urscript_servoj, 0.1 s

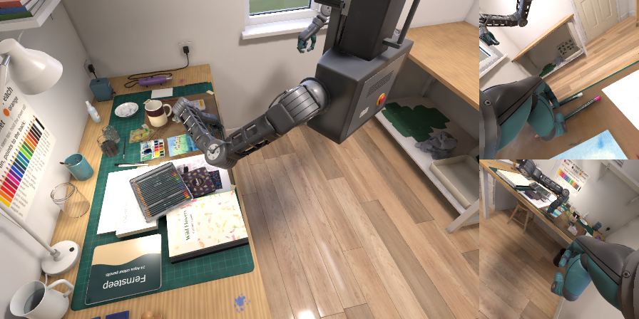R joints 26 71 -12 112 104 -82 -41, 450 -332 989, 0 0 -100, 35 94 0, 6, tips 18 32 106, 18 62 108, 6 43 74, -10 40 66. L joints 33 41 -30 77 91 -101 -96, 485 293 776, -5 -7 -100, 41 91 -9, 5, tips 18 -32 106, 18 -62 108, 7 -43 74, -10 -41 66. Torso joints 365. Base. Camera -364 818 1678, 52 -42 -75, -66 -75 -5
servoj([0.4468, 1.2360, -0.2054, 1.9466, 1.8105, -1.4344, -0.7160]) # right
rq_move(240) # right
set_thumb([0.018, 0.032, 0.106]) # right
set_index([0.018, 0.062, 0.108]) # right
set_middle([0.006, 0.043, 0.074]) # right
set_ring([-0.010, 0.040, 0.066]) # right
servoj([0.5838, 0.7196, -0.5232, 1.3465, 1.5801, -1.7594, -1.6695]) # left
rq_move(241) # left
set_thumb([0.018, -0.032, 0.106]) # left
set_index([0.018, -0.062, 0.108]) # left
set_middle([0.007, -0.043, 0.074]) # left
set_ring([-0.010, -0.041, 0.066]) # left
set_torso([0.365])
set_base([0.000, 0.000, 0.0000])

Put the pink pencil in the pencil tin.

rq_move(239) # right
set_middle([0.006, 0.043, 0.073]) # right
servoj([0.5908, 0.7099, -0.5287, 1.3255, 1.5724, -1.7563, -1.6809]) # left
set_middle([0.007, -0.044, 0.074]) # left
set_ring([-0.010, -0.040, 0.065]) # left
set_base([0.000, 0.000, 0.0001])
